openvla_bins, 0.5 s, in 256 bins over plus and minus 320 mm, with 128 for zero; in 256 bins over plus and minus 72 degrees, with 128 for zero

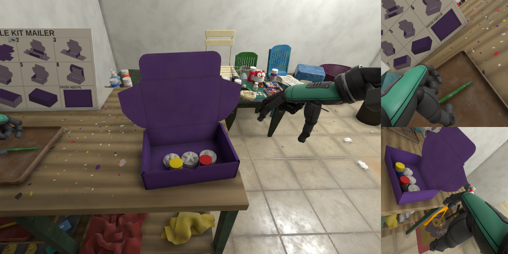R 227 -3 441, -13 71 69, -75 -53 40, 88, tips 15 -5 124, 24 98 126, 6 98 125, -10 40 66, -22 39 60. L -527 54 527, -1 77 64, 8 64 -77, 32, tips 16 -13 111, 16 -77 109, 6 -43 74, -10 -40 66, -21 -39 59. Base. Head -2 26. Camera 1206, 1 -77 -64

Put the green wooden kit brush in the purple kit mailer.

128 128 128 128 128 128 234 128 128 128 128 128 128 128 128 128 128 128 128 128 128 128 128 133 132 128 128 128 47 128 126 128 128 131 128 128 128 128 128 128 128 128 128 128 128 128 128 128 128
